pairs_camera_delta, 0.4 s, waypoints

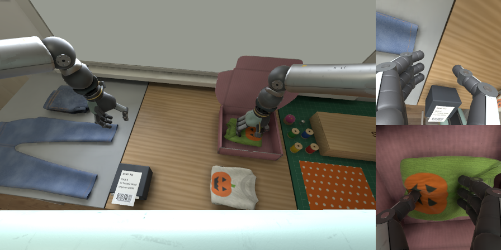R 278 30 770, 0 53 85, -99 -14 9, 67, tips 0 -43 145, 23 41 146, 0 41 146, -23 41 146. L -288 -23 691, 13 52 84, 98 -19 -4, 50, tips 0 35 145, 23 -33 147, 0 -33 147, -23 -33 147. Base. Head 0 57. Camera 702, 0 -54 -84

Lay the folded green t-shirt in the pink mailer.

R: position x=+8 y=+1 z=-1 grip=+11 thumb thumb_x=+0 thumb_y=-8 thumb_z=+0 index index_x=+0 index_y=+4 index_z=+0 middle middle_x=+0 middle_y=+4 middle_z=+0 ring ring_x=+0 ring_y=+4 ring_z=+0 | L: position x=+0 y=+0 z=+0 grip=+1 thumb thumb_x=+0 thumb_y=+0 thumb_z=+0 index index_x=+0 index_y=+0 index_z=+0 middle middle_x=+0 middle_y=+0 middle_z=+0 ring ring_x=+0 ring_y=+0 ring_z=+0 | base forward=+0 left=+0 turn_left=+0.0
